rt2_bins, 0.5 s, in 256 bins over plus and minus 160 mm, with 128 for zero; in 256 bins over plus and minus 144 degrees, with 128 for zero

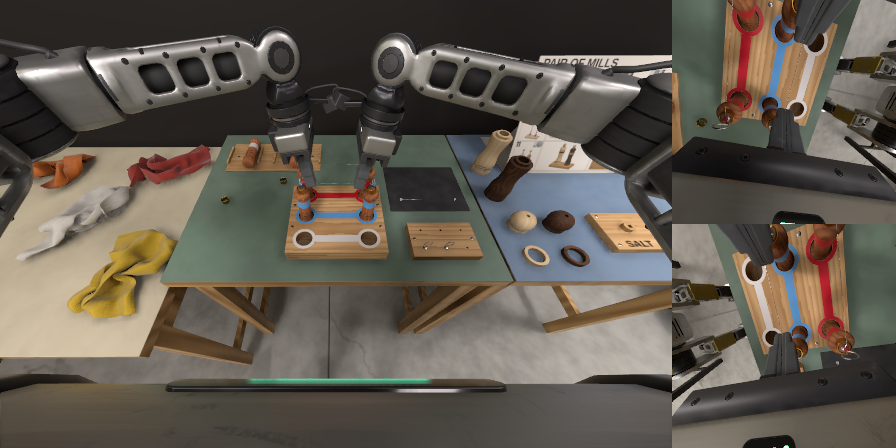R 448 -49 159, -15 18 -97, 99 0 -15, 0. L 449 53 164, -14 -15 -98, -99 -1 15, 0. Base. Head 0 55. Camera 112 0 487, 57 0 -82, 0 -100 0

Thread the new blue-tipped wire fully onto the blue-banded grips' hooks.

0 129 128 129 128 140 128 255 130 128 130 128 140 128 218 128 128 128 128 128
